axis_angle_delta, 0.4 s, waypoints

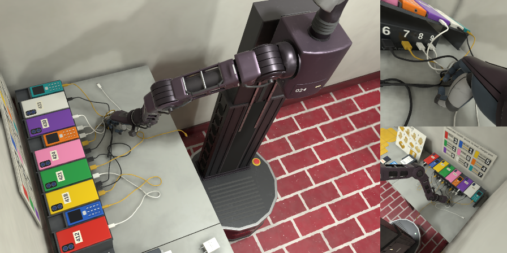R -133 -581 17, 3 -30 -95, -77 -62 17, 6, tips 15 26 90, 15 53 92, 6 37 62, -8 34 55, -18 33 50. Base. Camera 716 -735 1450, -46 27 -84, 32 94 12

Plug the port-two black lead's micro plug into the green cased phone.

position: -0.1 -0.1 -0.6; rotation: -0.49 -0.11 0.87 0.9; gripper: 0.6; thumb: 0.0 0.0 0.0; index: 0.0 0.0 0.0; middle: 0.0 0.0 0.0; ring: 0.0 0.0 0.0; little: 0.0 0.0 0.0
base: 0.0 0.0 0.0
